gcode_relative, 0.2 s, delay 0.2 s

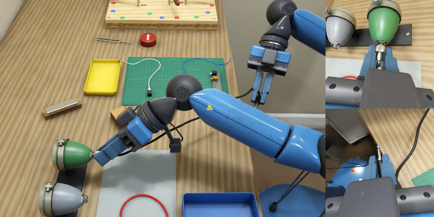R 327 -115 81, 30 70 -64, 92 -40 0, 11. L 698 42 72, 78 23 -58, -7 -89 -45, 18. Base. Camera 593 554 709, -3 -71 -70, -100 4 0

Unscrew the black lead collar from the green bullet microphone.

T1 G91 G1 X0.0 Y0.0 Z0.0 A0.0 B0.0 C0.0 S0.0
T2 G91 G1 X-0.1 Y0.1 Z0.8 A-21.9 B1.5 C-0.3 S7.9
